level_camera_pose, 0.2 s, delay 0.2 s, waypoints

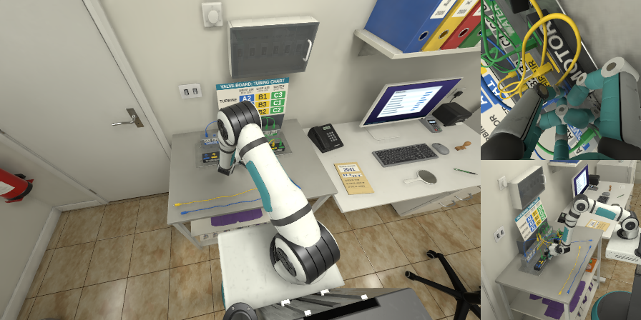R -22 837 683, 19 52 83, -97 20 9, 16, tips 0 -4 143, 26 -8 108, 16 21 108, -8 14 147, 20 7 93. Base. Camera 1732, 0 81 59, 100 0 0
R495709421519552583403520509016t500500500i500500500m500500500r500500500l500500500 B500500500

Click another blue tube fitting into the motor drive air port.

R495709421521553582403518514001t500514490m500500501r508487492l499500501
